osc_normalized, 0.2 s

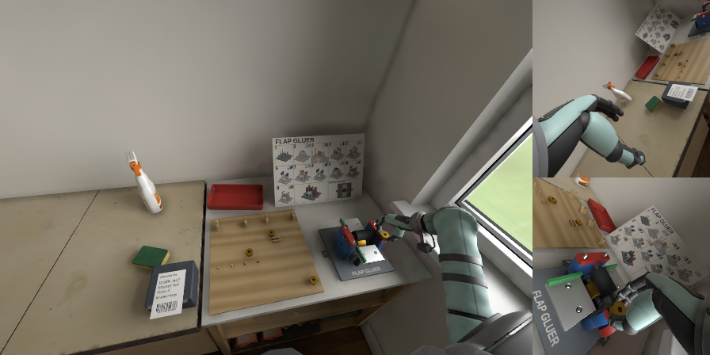R 316 -548 838, 0 0 -100, 99 15 0, 18, tips 10 23 104, 18 52 105, 3 55 106. L 358 381 1119, 0 0 -100, -87 50 0, 64, tips 13 -1 104, 17 -78 106, 3 -77 105. Base. Head -22 36. Camera 127 -31 1399, 69 -30 -66, -37 -93 4

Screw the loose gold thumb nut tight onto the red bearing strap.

[0.002, -0.001, -0.004, 0.004, 0.004, -0.314, 0.92, 0.000, 0.000, 0.000, 0.000, 0.000, 0.000, 0.000, 0.000, 0.000, 0.000, 0.000, 0.000, 0.000, 0.000, 0.000, -0.59, 0.000, 0.000, 0.000, 0.000, 0.000, 0.000, 0.000, 0.000, 0.000, 0.000, 0.000, 0.000, 0.000, 0.000]
